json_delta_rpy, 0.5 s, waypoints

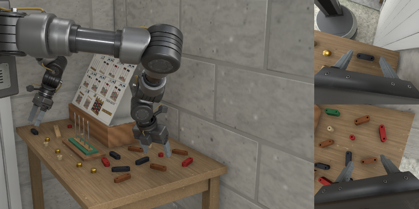R 493 -416 67, 46 3 -89, 7 -100 0, 79. L 522 258 57, -44 18 -88, 38 92 0, 79. Camera -582 -1118 589, 81 53 -26, 54 -84 -1

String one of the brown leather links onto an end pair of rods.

{"right": {"position": {"x": 2.0, "y": -4.0, "z": -49.7}, "rotation": {"roll": 0.0, "pitch": -0.6, "yaw": -2.3}}, "left": {"position": {"x": 0.0, "y": 0.2, "z": 0.1}}}
